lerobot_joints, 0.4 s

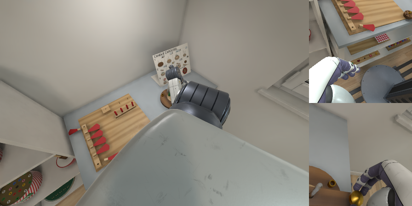R joints -3 11 54 112 -31 -112 71, 181 -609 934, 0 -1 -100, -75 -66 1, 23, tips 16 28 124, 24 65 125, 6 65 126, -10 43 56, -22 42 51. L joints -57 39 48 133 95 -92 -11, 152 332 1006, -57 -36 -74, -79 49 37, 96, tips 15 12 123, 21 -106 124, 4 -106 125, -13 -107 122, -28 -104 102. Torso joints 820. Base. Head -58 55. Camera 88 -62 1521, 30 -49 -82, -85 -53 0
{"right_j1.pos": -3.2, "right_j2.pos": 11.0, "right_j3.pos": 53.9, "right_j4.pos": 112.5, "right_j5.pos": -30.6, "right_j6.pos": -112.3, "right_j7.pos": 71.1, "right_grip.pos": 24, "right_thumb_x.pos": 15.7, "right_thumb_y.pos": 27.6, "right_thumb_z.pos": 124.2, "right_index_x.pos": 23.9, "right_index_y.pos": 65.4, "right_index_z.pos": 125.0, "right_middle_x.pos": 6.3, "right_middle_y.pos": 65.3, "right_middle_z.pos": 125.7, "right_ring_x.pos": -10.0, "right_ring_y.pos": 43.2, "right_ring_z.pos": 55.8, "right_little_x.pos": -21.7, "right_little_y.pos": 41.7, "right_little_z.pos": 51.0, "left_j1.pos": -57.0, "left_j2.pos": 38.9, "left_j3.pos": 48.0, "left_j4.pos": 132.7, "left_j5.pos": 94.6, "left_j6.pos": -91.7, "left_j7.pos": -11.0, "left_grip.pos": 100, "left_thumb_x.pos": 15.1, "left_thumb_y.pos": 12.0, "left_thumb_z.pos": 123.1, "left_index_x.pos": 21.1, "left_index_y.pos": -105.7, "left_index_z.pos": 124.2, "left_middle_x.pos": 4.0, "left_middle_y.pos": -106.2, "left_middle_z.pos": 125.3, "left_ring_x.pos": -12.5, "left_ring_y.pos": -106.9, "left_ring_z.pos": 121.5, "left_little_x.pos": -28.1, "left_little_y.pos": -104.4, "left_little_z.pos": 102.2, "t1.pos": 820.4, "forward.pos": 0.0, "left.pos": 0.0, "turn_left.pos": 0.0, "pan.pos": -58.0, "tilt.pos": 54.9}

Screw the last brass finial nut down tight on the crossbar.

{"right_j1.pos": -3.3, "right_j2.pos": 11.1, "right_j3.pos": 53.8, "right_j4.pos": 112.4, "right_j5.pos": -30.3, "right_j6.pos": -112.3, "right_j7.pos": 70.8, "right_grip.pos": 33, "right_thumb_x.pos": 15.7, "right_thumb_y.pos": 23.6, "right_thumb_z.pos": 124.2, "right_index_x.pos": 23.9, "right_index_y.pos": 69.4, "right_index_z.pos": 125.0, "right_middle_x.pos": 6.3, "right_middle_y.pos": 69.3, "right_middle_z.pos": 125.7, "right_ring_x.pos": -10.3, "right_ring_y.pos": 42.7, "right_ring_z.pos": 55.9, "right_little_x.pos": -21.3, "right_little_y.pos": 41.7, "right_little_z.pos": 51.0, "left_j1.pos": -57.0, "left_j2.pos": 38.9, "left_j3.pos": 47.9, "left_j4.pos": 132.7, "left_j5.pos": 94.6, "left_j6.pos": -91.7, "left_j7.pos": -11.0, "left_grip.pos": 100, "left_thumb_x.pos": 15.1, "left_thumb_y.pos": 12.0, "left_thumb_z.pos": 123.1, "left_index_x.pos": 21.1, "left_index_y.pos": -105.7, "left_index_z.pos": 124.2, "left_middle_x.pos": 4.0, "left_middle_y.pos": -106.2, "left_middle_z.pos": 125.3, "left_ring_x.pos": -12.5, "left_ring_y.pos": -106.9, "left_ring_z.pos": 121.5, "left_little_x.pos": -28.1, "left_little_y.pos": -104.4, "left_little_z.pos": 102.2, "t1.pos": 820.4, "forward.pos": -0.1, "left.pos": -0.2, "turn_left.pos": 0.0, "pan.pos": -57.9, "tilt.pos": 54.9}
